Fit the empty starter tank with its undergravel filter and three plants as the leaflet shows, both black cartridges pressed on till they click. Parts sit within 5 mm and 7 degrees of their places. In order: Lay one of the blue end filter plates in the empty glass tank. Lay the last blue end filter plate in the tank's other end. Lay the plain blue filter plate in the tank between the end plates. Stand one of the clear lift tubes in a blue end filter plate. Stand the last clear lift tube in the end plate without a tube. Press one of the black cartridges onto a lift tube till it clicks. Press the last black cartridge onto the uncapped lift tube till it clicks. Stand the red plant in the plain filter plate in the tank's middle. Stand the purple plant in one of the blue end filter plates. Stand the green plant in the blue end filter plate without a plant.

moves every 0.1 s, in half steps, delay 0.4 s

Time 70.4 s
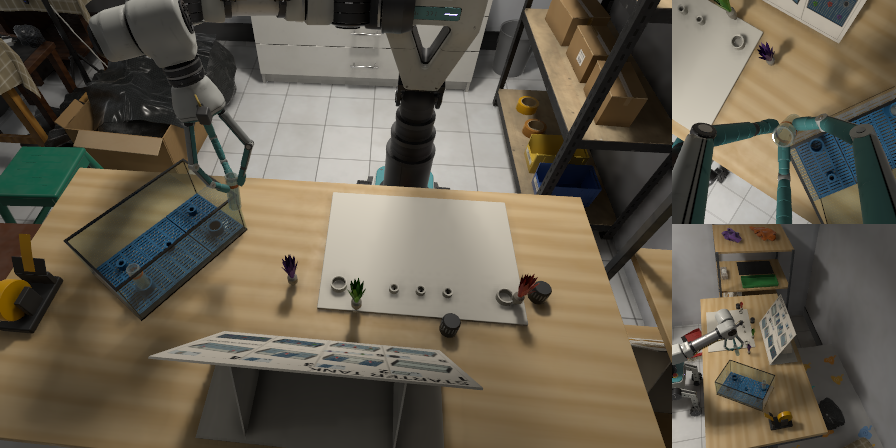C551 R450643394520597484402521505019t500487698i515509699m485509699e419601489

hold
hold
hold
R503498503
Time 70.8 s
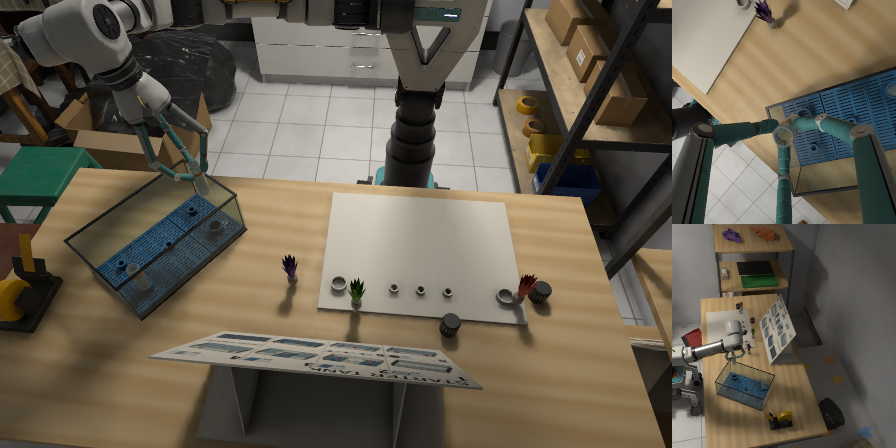C551 R434642400528596500404528495019t500487698i515509699m485509699e420600485

hold
R503500503500498502500
R505512503500494502500
R508530502499492504500
R506556501499492504500
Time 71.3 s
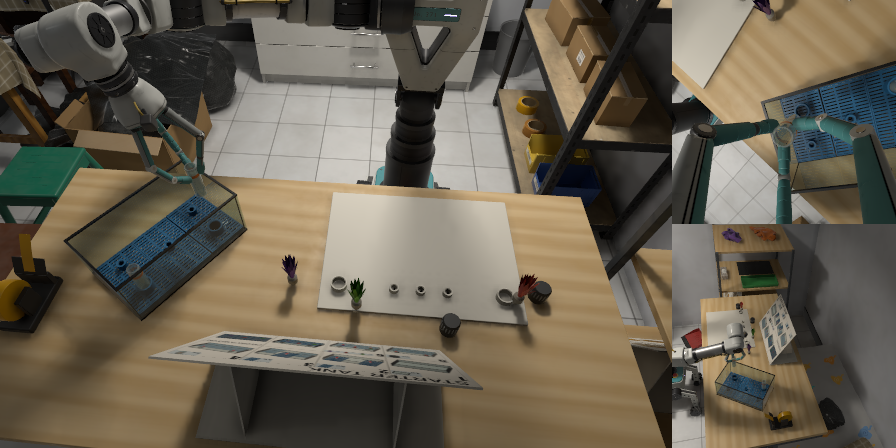C551 R432644400528596502404528494019t500487698i515509699m485509699e420600484

R506578501500494502500
R503594503500496502500
R503596503
R503584503498498500500
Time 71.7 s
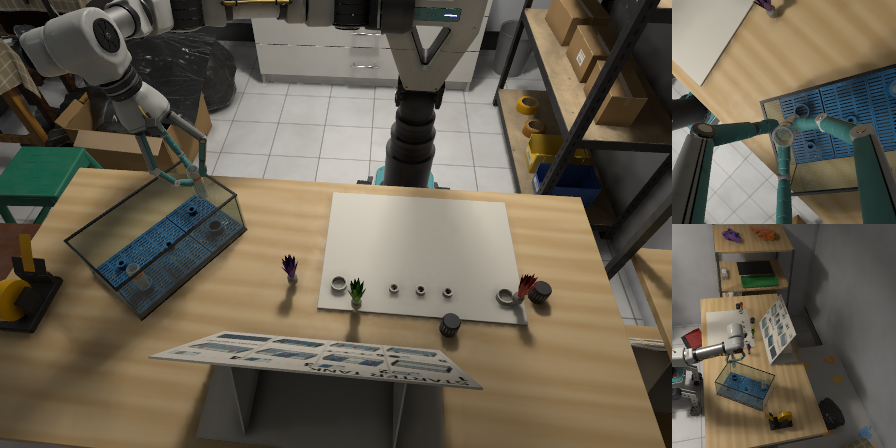C551 R433647400526596502404526491019t500487698i515509699m485509699e420601485

R503566503t500512497i479489491
R503542503
hold
hold
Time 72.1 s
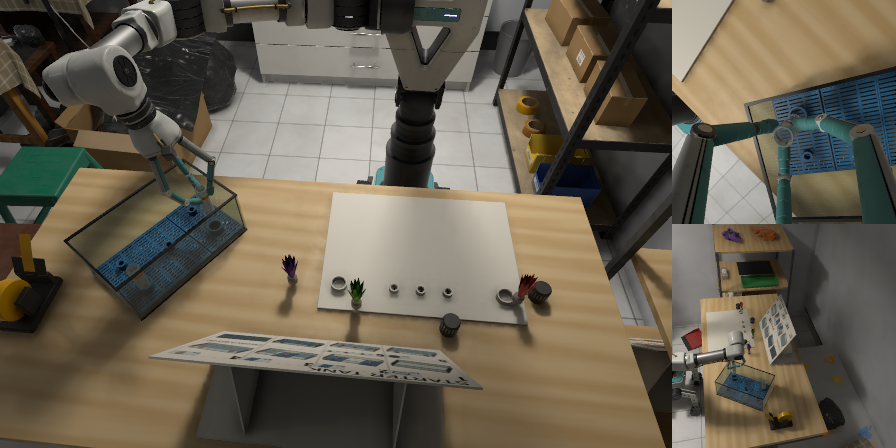C551 R433661400525597503404525489019t500487698i515509699m485509699e419606487

hold
hold
R501498502
R500500500501500496500
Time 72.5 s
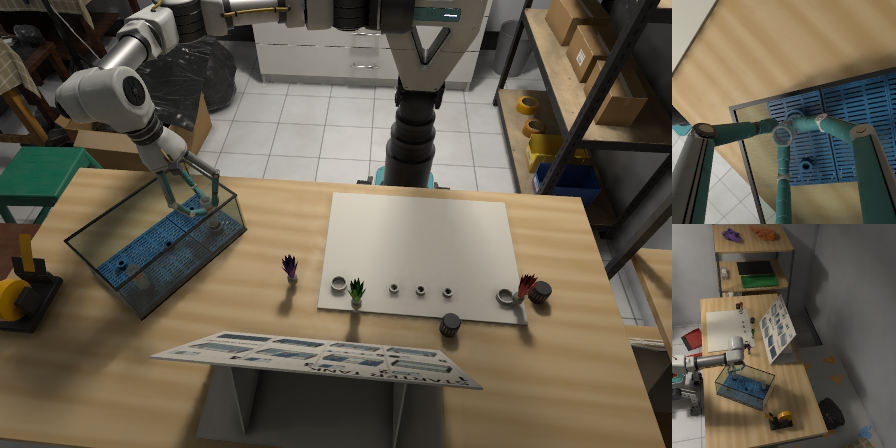C551 R433669400526597502404526488019t500486699i514509699m485508699e419608488

R498502500501500494500
R500506500501500494500
R501510502
R501510502500500498500
R501510502
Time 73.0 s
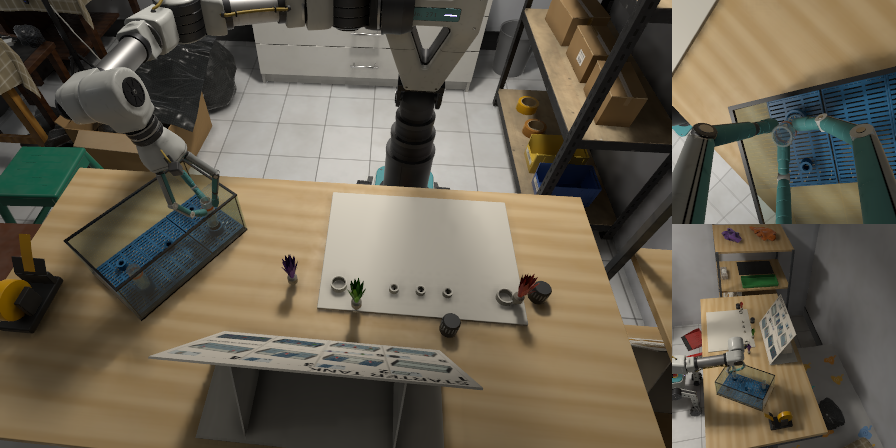C551 R433669400527596502404527488019t500486699i514509699m485508699e419609488

R502512500
R504512501
R503512503e500496498
R503512503e500496498
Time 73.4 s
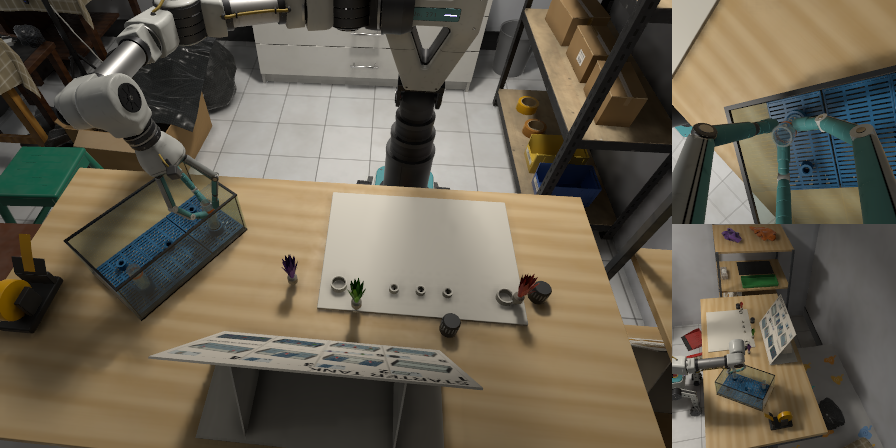C551 R433671400529596503405529489019t500486699i514509699m485508699e419609487

R501510502e500500498
R501510502
R501508502
hold
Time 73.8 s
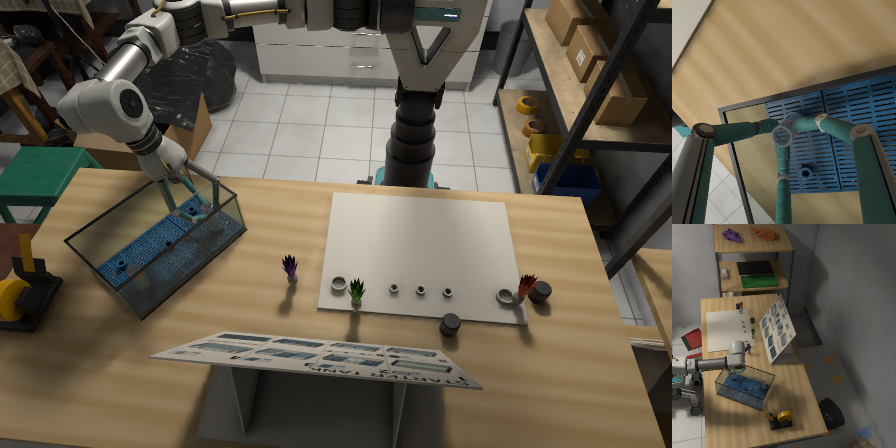C551 R433673400529596503405529489019t500486699i514509699m485508699e419610487

Rt500513496i480488492m521490492
hold
hold
Rt500507498i490494496m511495496
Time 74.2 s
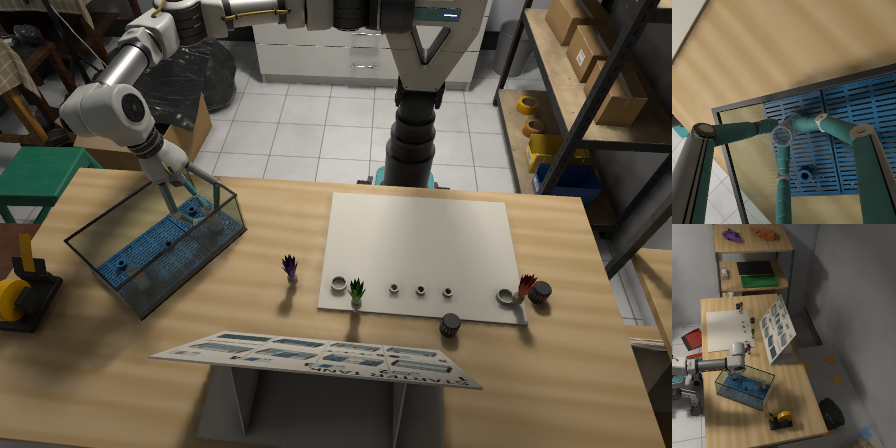C551 R433675400529596503405529489019t500486699i514509699m485508699e419610488

Rt500499500i499500500m500499500
Ri500501500m499500500
Rt500498500i501501500m498500500
Rt500498500i501501500m499501500
Rt500498500i502501500m498501500
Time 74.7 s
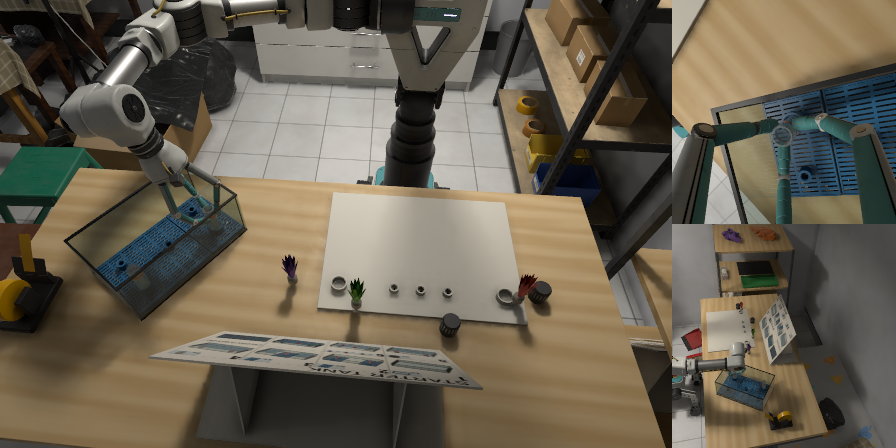C551 R433676400529596503405529489020t500486699i515509699m485509699e419610488

Rt500491500i506503500m494504500
Rm495503500
Rt500494500m497502500
hold
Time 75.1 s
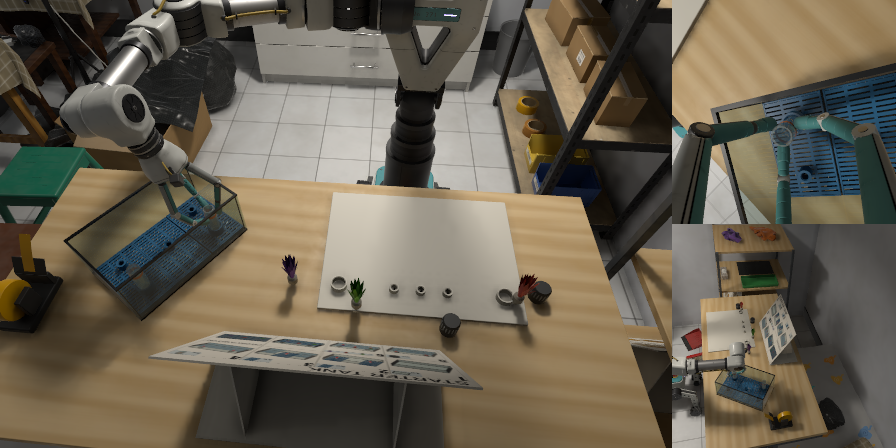C551 R433676400529596503405529489025t500483699i517510699m482510699e419610488

R502486500
R498468500
R494438499
R490406500
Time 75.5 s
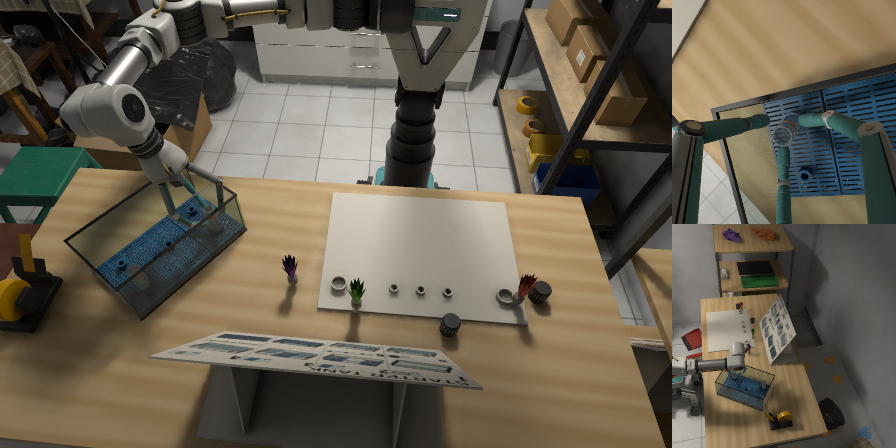C551 R433675400529596503405529489039t500474699i522513699m477513699e419610488

R501392496495500503500
R521394489488498505500
R557420477479496511500
R600452462467492519500
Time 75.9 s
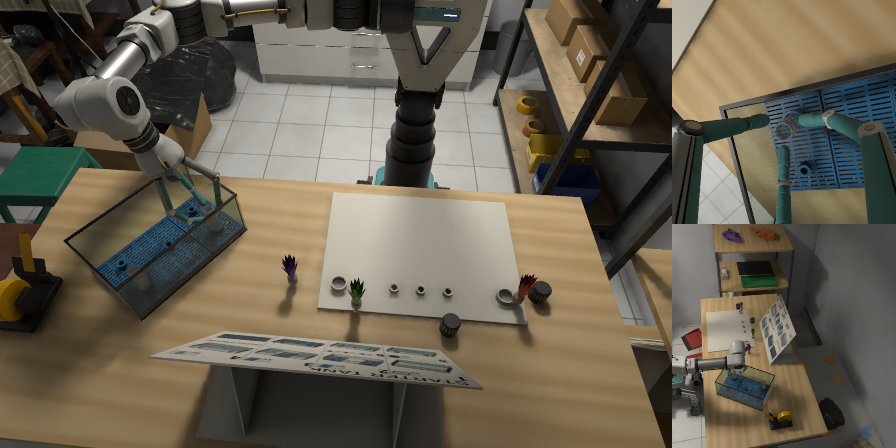C551 R432670400529596503405529489039t500474699i522513699m477513699e419609487

R633480450455490524500e494494523
R655500445448490527500
R664508443448490527500
R668514442448488527500
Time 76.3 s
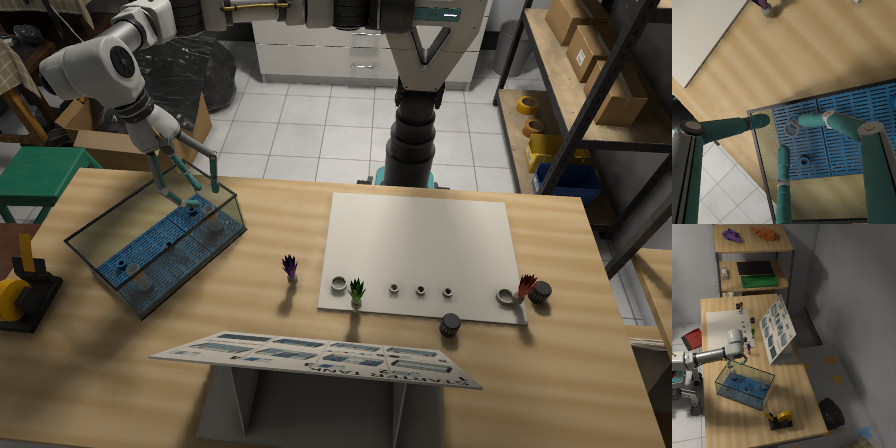C551 R434656398527596498404526486039t500474699i522513699m477513699e419605487

R669516440454488528500
R667518437460488528500e530478419
R668516435469488527500e547468390
R666516433477486527500e569462366
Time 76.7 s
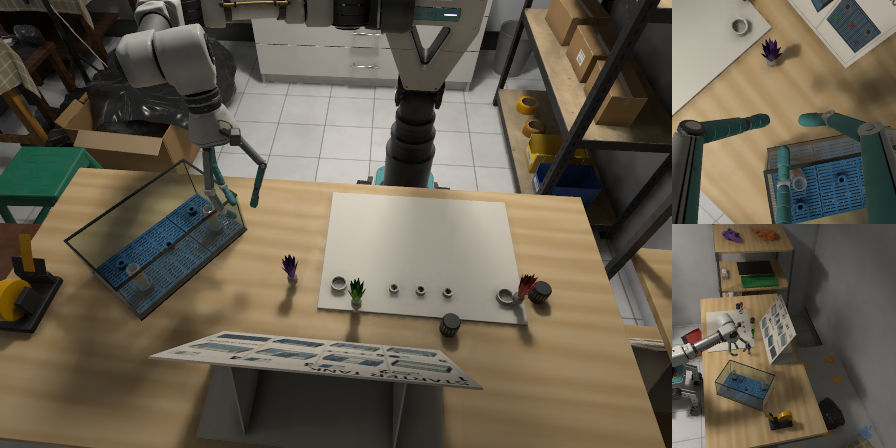C551 R458655386511595472403504476039t500474699i523513699m477513699e419604488

R666514433488486526500e589464351
R665516431496486524500e609466345
R663516428507488522500e630470344
R664514426515488522500e649476349
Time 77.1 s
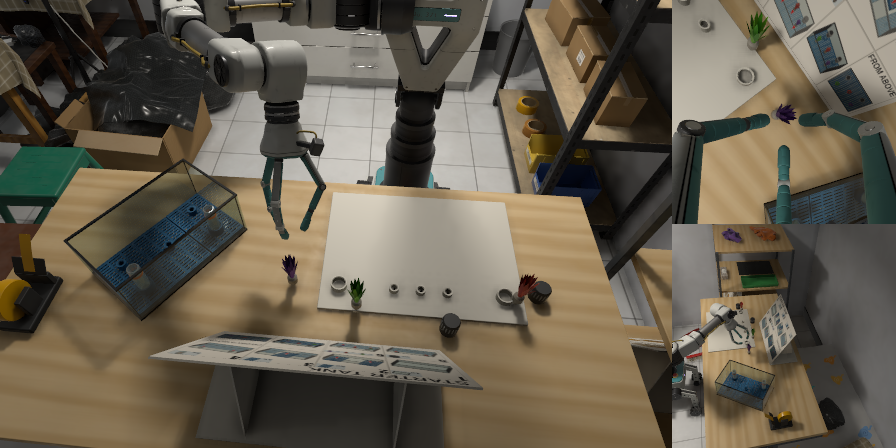C551 R483658374499588453406483471039t500474699i523513699m477513699e423600476

R664512426522488520500e670480358
R664512426531488518500e683492371
R662514424535488517500
R662516426537486515500
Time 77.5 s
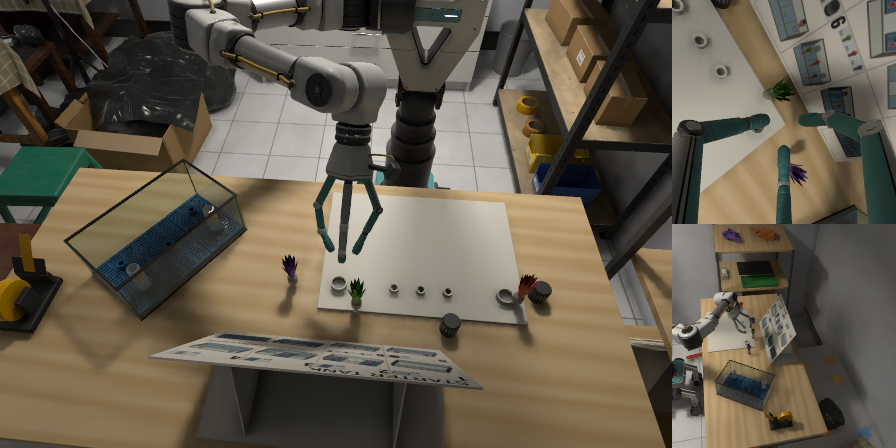C551 R508661362491587452411471465039t500474699i523513699m477513699e440594451

R655526430536486513500
R639536437533488510500
R608550452525492508500
R571558470516494504500
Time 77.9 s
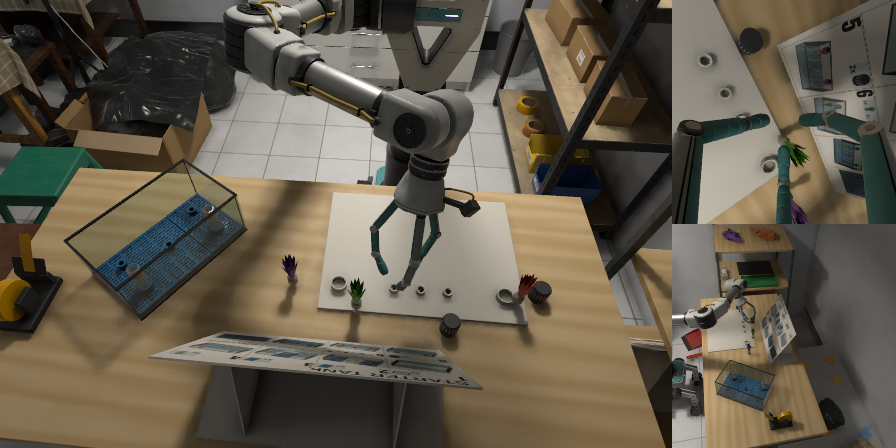C551 R530663352485592464416469455039t500474699i523513699m477513699e469591429

R537552484
R514532495
R504514499
hold
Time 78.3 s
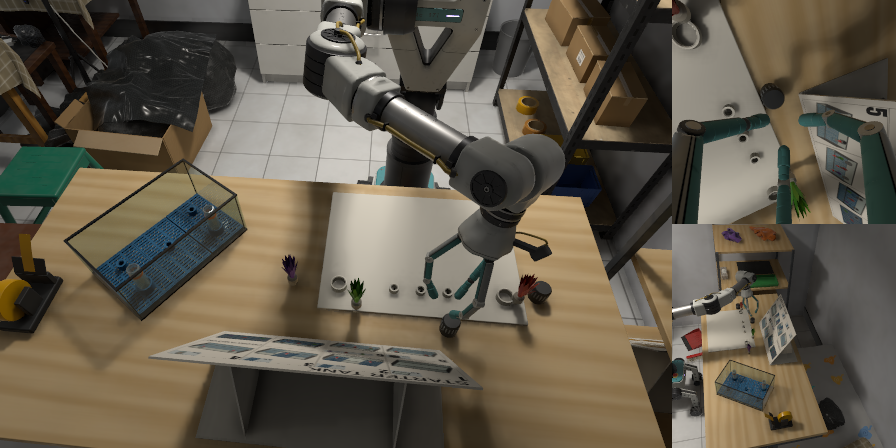C551 R554670342480597483422474443039t500474699i523513699m477513699e503597418

hold
hold
hold
R501510502t500494500i505503500m495503500
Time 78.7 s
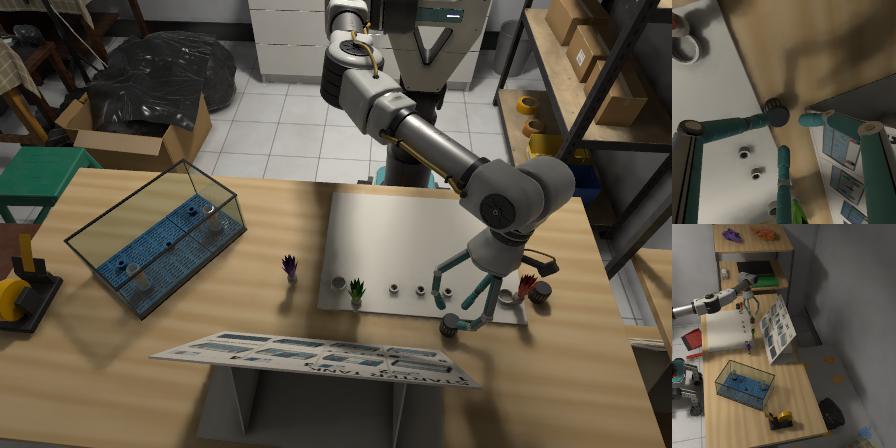C551 R557676341480597485422475442039t500474699i523513699m477513699e510602417

R501526502500500502500
R501544502
R501552502
R501548502
R501538502
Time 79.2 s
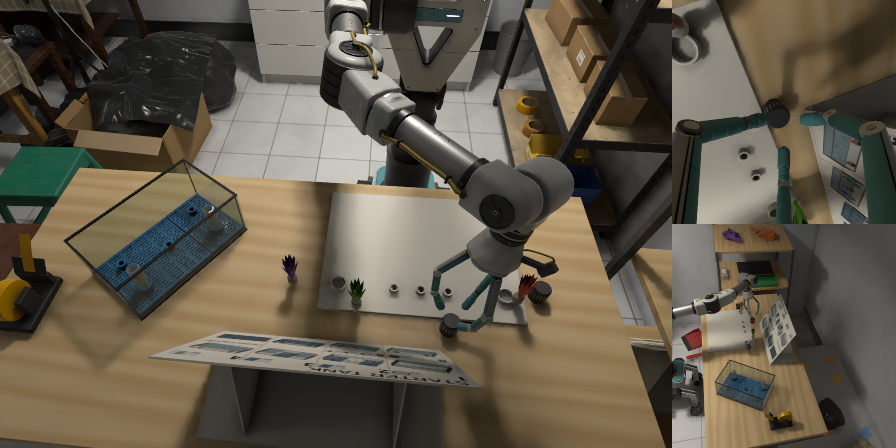C551 R557677341480597484422475442046t500470699i525515699m475515699e510602417

R501524502
hold
hold
hold
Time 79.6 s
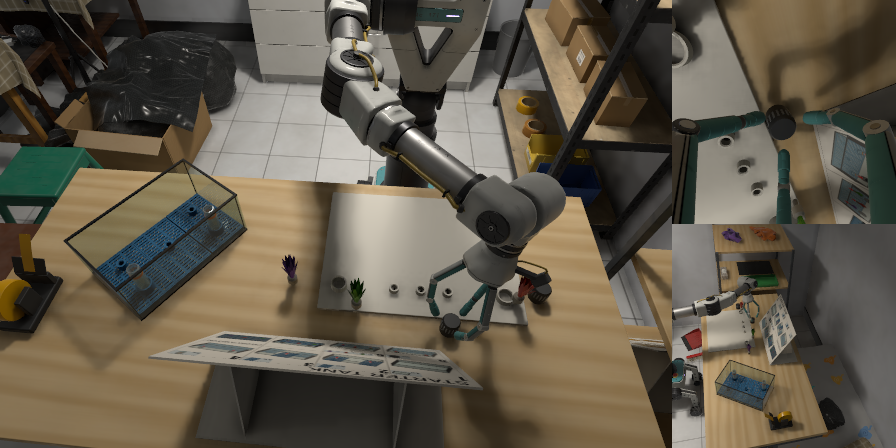C551 R557685341479597485423474442051t500468699i527516699m472516699e510606416

hold
Rt500502500i498498500m502499500
Rt500505500i496497500m504498500
hold
Rt500505500i496498500m504498500
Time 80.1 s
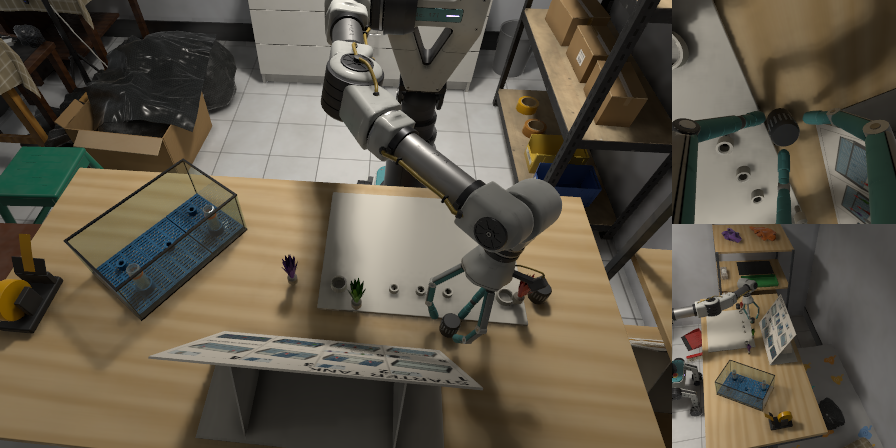C551 R557687341479597484423474442051t500468699i527516699m472516699e510608416

Rt500505500i496498500m504498500
Rt500505500i496498500m504498500
Rt500505500i496498500m504498500
Rt500505500i496498500m504498500
Rt500503499i496497499m504498499
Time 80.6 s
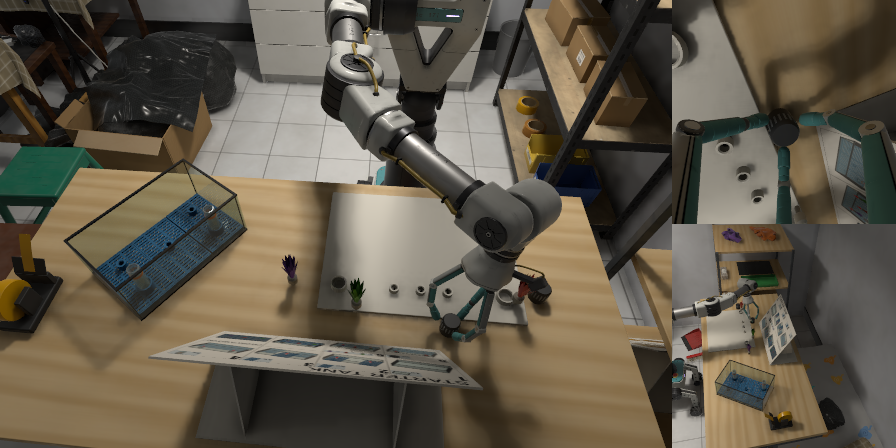C551 R557687341479597484423474442042t500473699i524514699m476514699e510608416

Rt500509497i487492496m513492496
Rt500516494i478487491m522487491
Rt500518493i476486490m524486490
R501494502
R501474502t500517495
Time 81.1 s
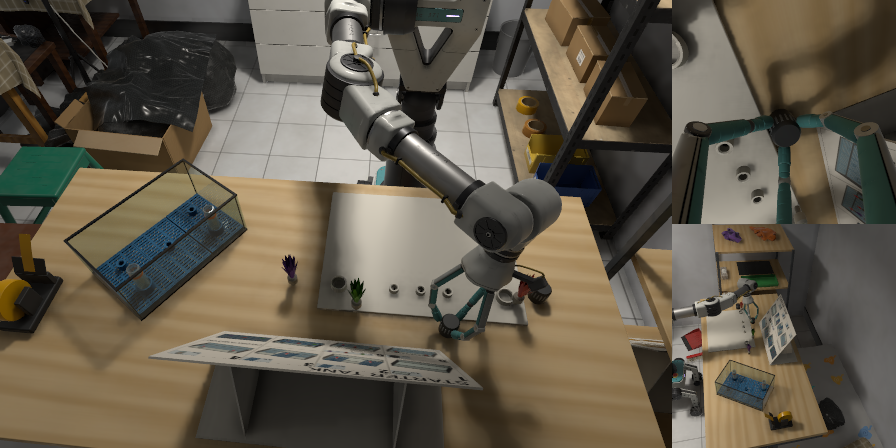C551 R557687341479597484423474442032t500479700i520512700m480512700e510608416

R501448502
R500412502t500516495
R493386504498500500500
R473372508494500499500
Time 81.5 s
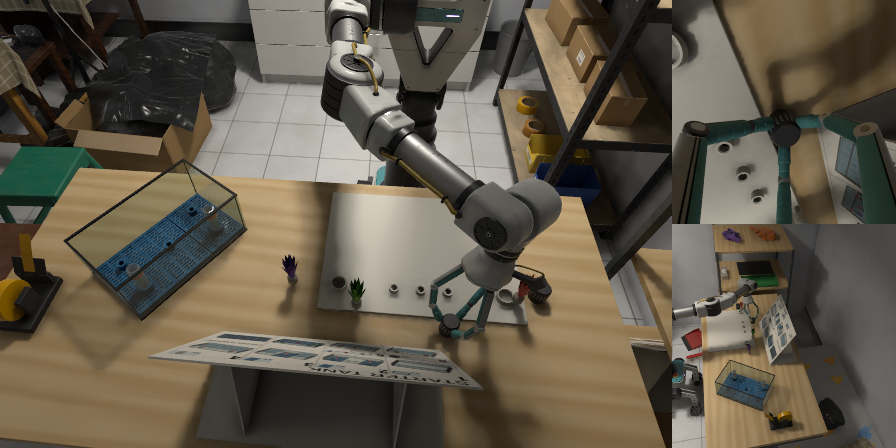C551 R557687341479597484423474442029t500481698i519511699m481511699e510608416

R448372512490500500500
R411390518482502498500
R379416524476502496500
R353446531470502495500
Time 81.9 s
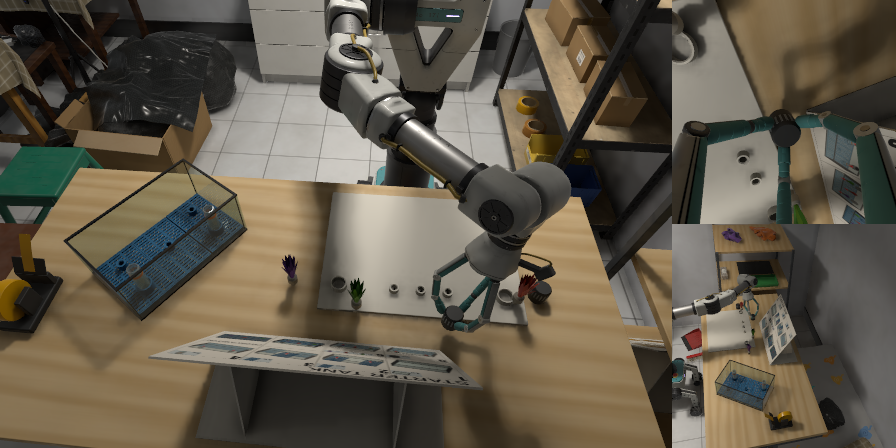C551 R557676340479597484423474442029t500481698i519511699m481511699e510602417

R338470533468500494500
R331484536468500494500i476488491m523487491
R329490535468500494500
R331492536473502493500
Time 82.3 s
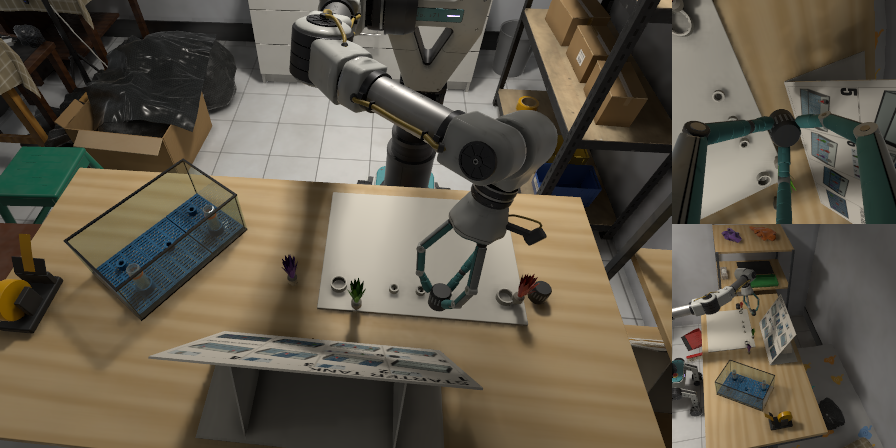C551 R545658342480595476422470445029t500481698i519511699m481511699e493591421

R331492534477502494500
R330492531484504496500e372526611
R330490529489504495500e388524613
R329490529497504497500
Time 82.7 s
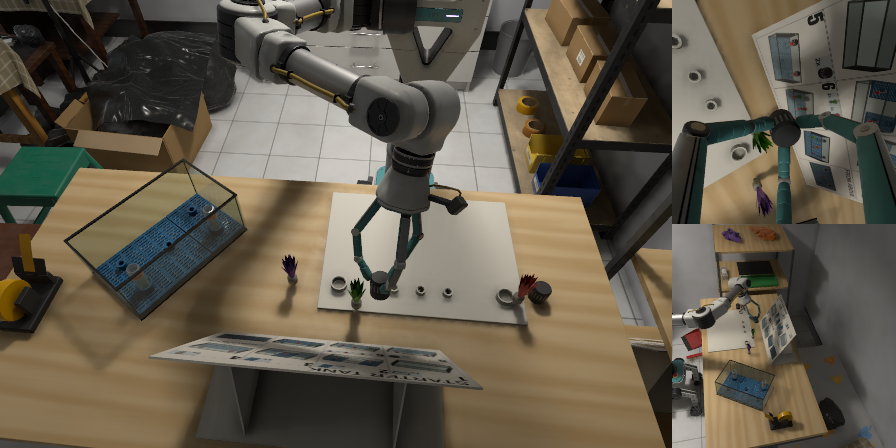C551 R518654345483590459421463451029t500481698i518511699m481511699e462589433

R329490529501504496500
R329490527509504498500
R329488525515506497500
R330488523521506499500
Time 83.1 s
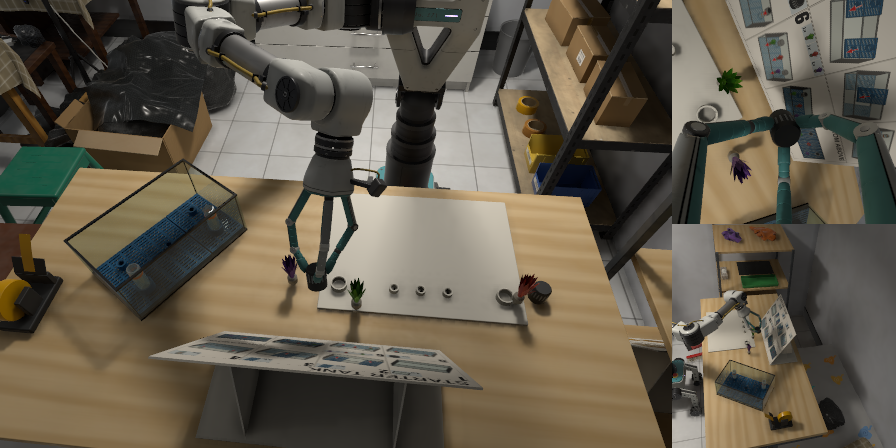C551 R494653349485585450419461456029t500481698i518511699m481511699e440593451

R330486521525508498500e486502525
R328486520531508499500
R329486519535508500500t500516495i476487490m524488491
R331488519537508501500
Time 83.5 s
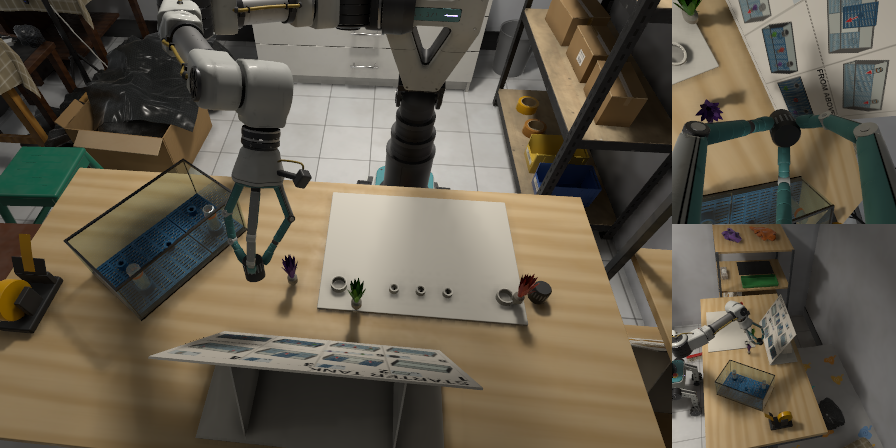C551 R463652354486587452417463457029t500481698i518511699m481511699e429597466

R337496518537508501500
R349508519533508500500
R370524518529506501500
R408540515520504501500
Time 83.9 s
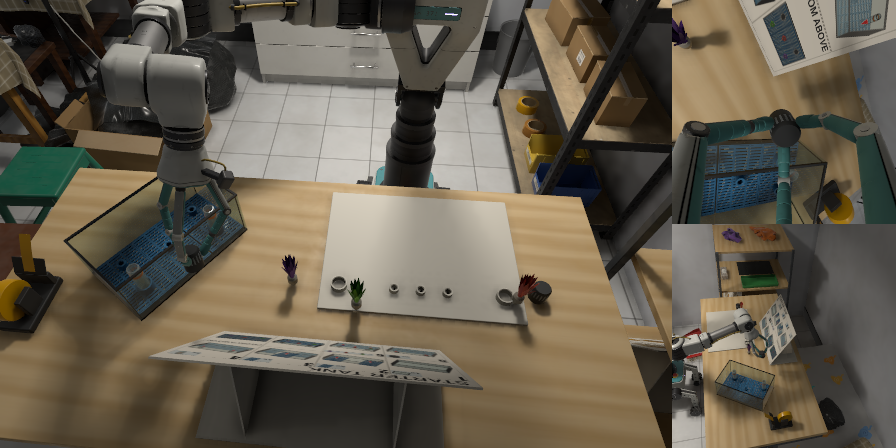C551 R435651358486593467415471456029t500481698i518511699m481511699e428596468

R446550510512502503500
R476538507505502503500
hold
hold
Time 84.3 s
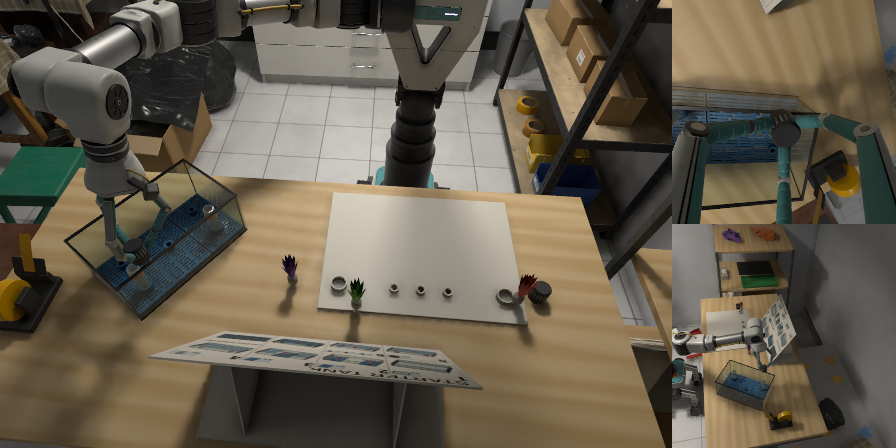C551 R410652361486598487413481454029t500481698i518511699m481511699e434595459

hold
hold
hold
hold
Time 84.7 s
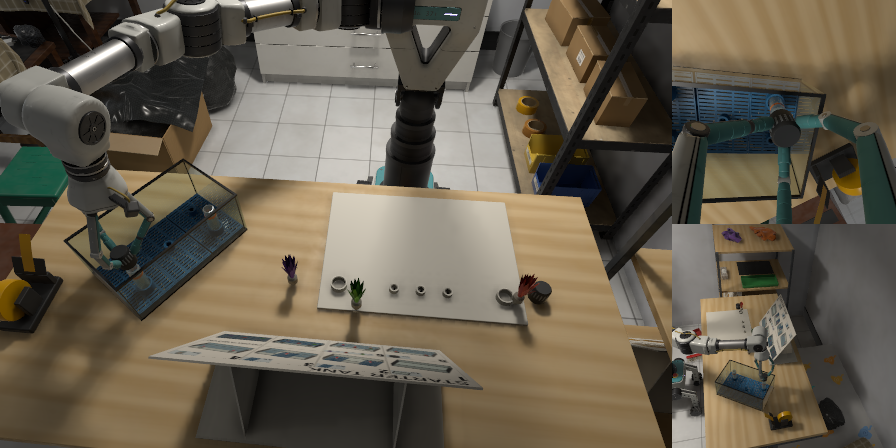C551 R402659363485599492413483454029t500481698i518511699m481511699e436598455

hold
R505494503
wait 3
Ri475488490m525488490
hold
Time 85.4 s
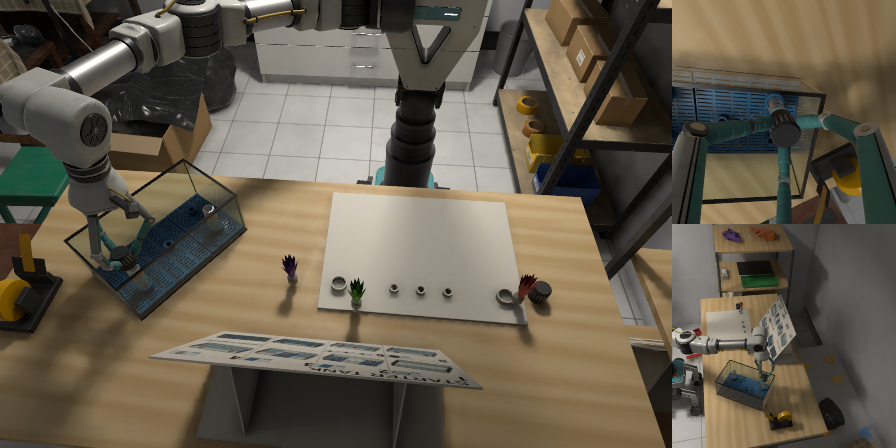C551 R402660363485599492413483454029t500481698i518511699m481511699e436598455

hold
R505506505497500505500t500528490i460479481m539479481
R507516506493500511500t500543479i443469463m556469464
R508522508493500511500t500545478i441468461m558468461
R509522506494500507500i441467460m559468461
R505522503t500542480m559467460
R503520503
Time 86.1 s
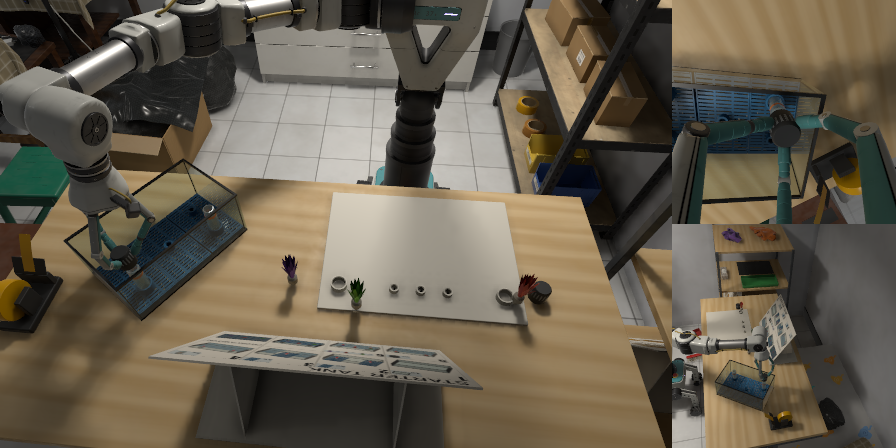C551 R402659363484598492413482455028t500481698i518511699m481511699e435598456

R503520503
R503518503
R503520503
R501526502
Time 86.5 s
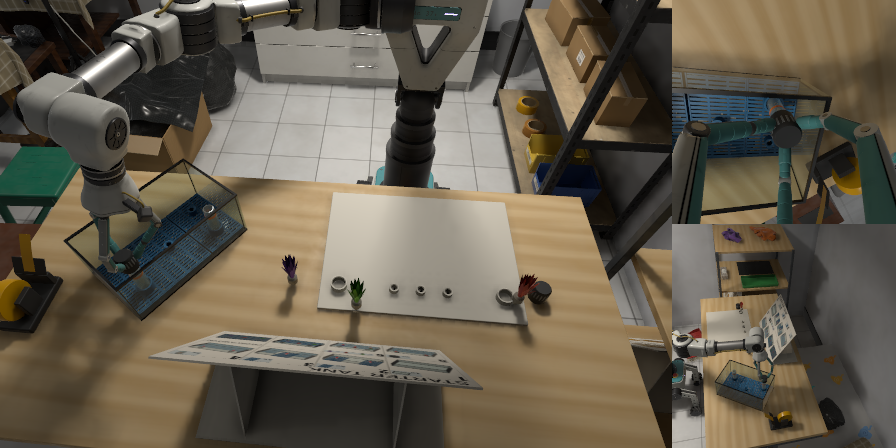C551 R403663363479597489414477455027t500483697i518512699m482512698e432600460

R501530502
R500530502t500540481i440466459m558466461
R500530502
Rt500542479i443465462m557464463
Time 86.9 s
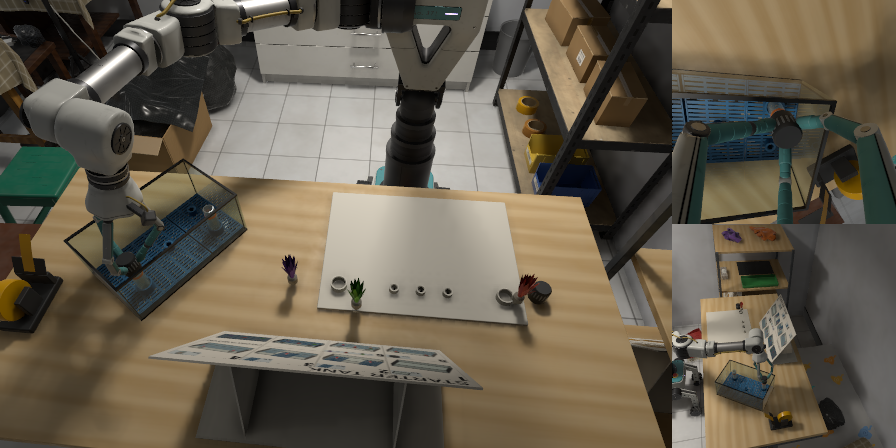C551 R403666363479597488414476455027t500484697i518512699m482512698e432601460

hold
hold
hold
R500512502
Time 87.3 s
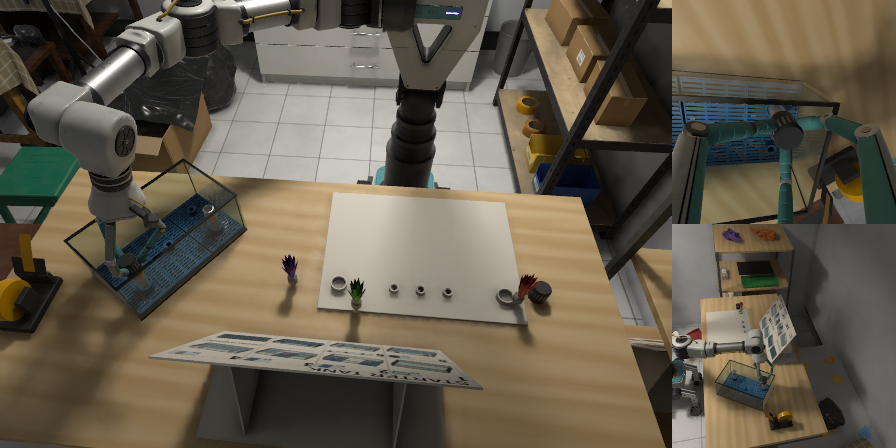C551 R403667363479597487414476456027t500485696i518513698m482514698e432602460

R500506502
R500500502
R499498504
R499496504
R501498504
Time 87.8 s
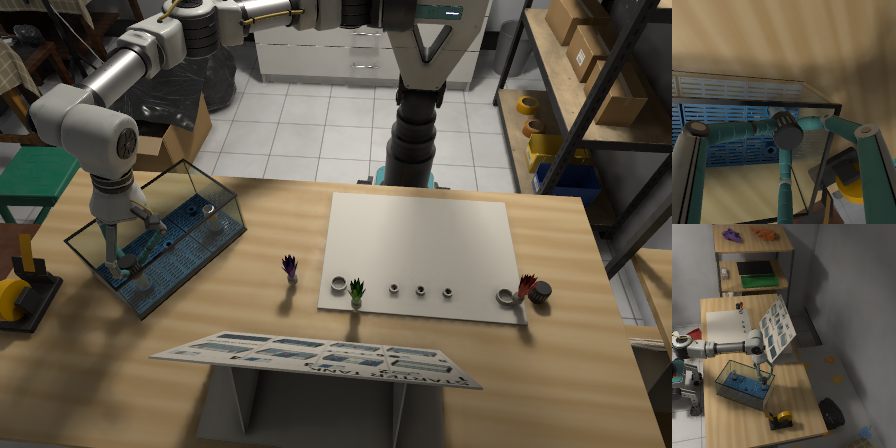C551 R403668363479597488414476455027t500485696i517513698m481513698e432602460

hold
hold
hold
Rt500533486i455472475m546473475
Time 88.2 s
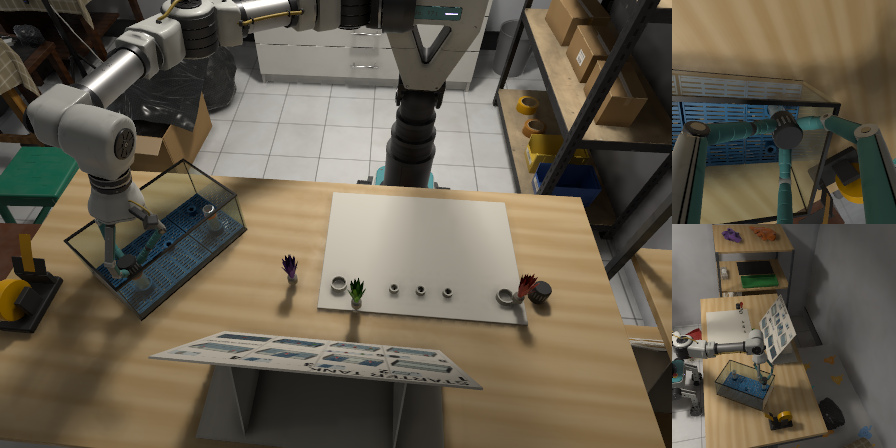C551 R403668363479597488414476455027t500485696i518513699m481513698e432602460

Rt500512496i483490494m517490494
Rt500499500i500500501m500500501
Rt500499500i501500500m499500500
Rt500499500i501500500m499500500
Rt500499499i501500499m499500499
Rt500494501i504502500m496502500
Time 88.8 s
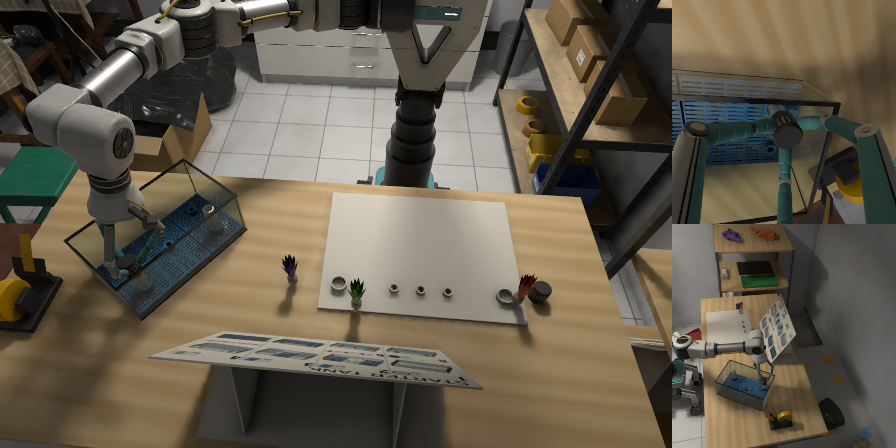C551 R403668363479597488414476455029t500484696i518514699m480513699e431601460

Rt500490502i506502500m495502500
Rt500491503i505501501m497501501
hold
R503492503t500498501i501499500
R505476503
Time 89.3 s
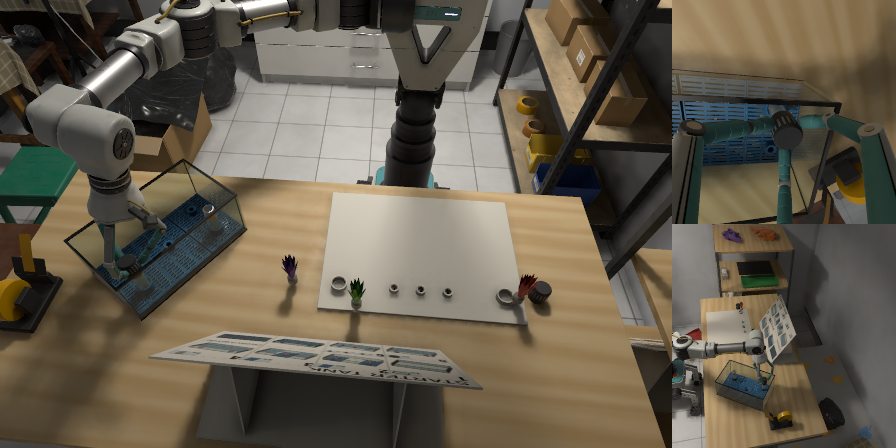C551 R403668363480597489414477455036t500480696i521515699m477514699e431602461

R509456504
R517432506498502500500
R532420506494506499500m499500500
R565430505487516495500t500499500e491476519
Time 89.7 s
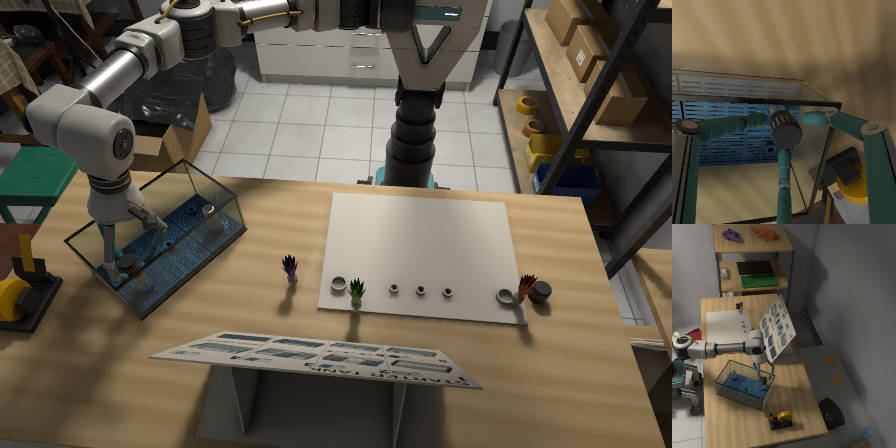C551 R403668363480597489414477455047t500471699i526516700m474516700e431602461

R601450506480528491500e483482535
R636474506472538487500
R659484505465544481500
R671490506464546479500
